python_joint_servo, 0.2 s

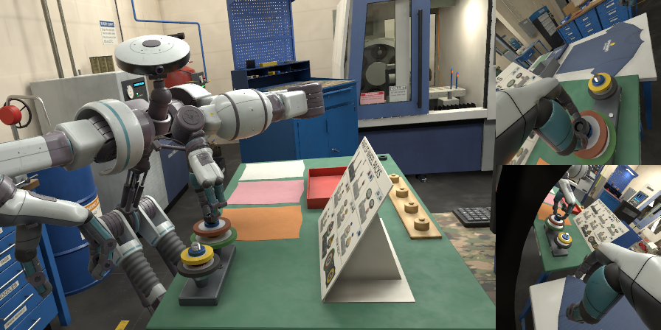R joints -12 94 54 80 127 -92 -74, 583 -656 226, 0 -1 -100, 32 95 -1, 58, tips 21 18 154, 30 97 155, 6 97 155. L joints 125 10 -88 124 58 -91 90, 507 -222 144, 0 0 -100, -92 40 0, 19, tips 20 -29 153, 23 -81 155, 9 -55 88. Torso joints 386. Base. Camera 1184 -946 546, -57 77 -28, 82 57 -11
right.servo_j([-0.209, 1.645, 0.942, 1.400, 2.215, -1.608, -1.287])
right.gripper.move(0.058)
right.move_thumb(0.021, 0.018, 0.154)
right.move_index(0.030, 0.097, 0.155)
right.move_middle(0.006, 0.097, 0.155)
left.servo_j([2.176, 0.177, -1.530, 2.167, 1.012, -1.584, 1.577])
left.gripper.move(0.019)
left.move_thumb(0.020, -0.029, 0.153)
left.move_index(0.023, -0.081, 0.155)
left.move_middle(0.009, -0.055, 0.088)
torso.move(0.386)
base.move(0.000, 0.000, 0.000)

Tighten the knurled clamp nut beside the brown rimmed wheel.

right.gripper.move(0.059)
right.move_thumb(0.022, 0.018, 0.154)
left.gripper.move(0.003)
left.move_thumb(0.017, -0.042, 0.151)
left.move_index(0.028, -0.069, 0.152)
